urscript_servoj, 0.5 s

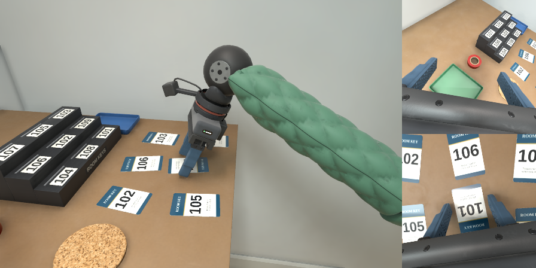R joints 12 3 -9 105 18 -95 -31, 738 -118 15, 28 29 -91, 71 -70 0, 66. L joints 49 70 -67 121 39 -38 -142, 744 319 212, 71 -34 -62, -46 -89 -4, 110. Torso joints 777. Camera 410 195 338, 58 -64 -50, -75 -67 -1
servoj([0.2031, 0.0485, -0.1586, 1.8318, 0.3221, -1.6653, -0.5401]) # right
rq_move(103) # right
servoj([0.8634, 1.2261, -1.1759, 2.1195, 0.6794, -0.6686, -2.4738]) # left
rq_move(0) # left
set_torso([0.777])

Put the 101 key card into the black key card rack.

servoj([0.2004, 0.0501, -0.1626, 1.8292, 0.3150, -1.6551, -0.5414]) # right
rq_move(110) # right
servoj([0.8642, 1.2251, -1.1765, 2.1174, 0.6816, -0.6682, -2.4757]) # left
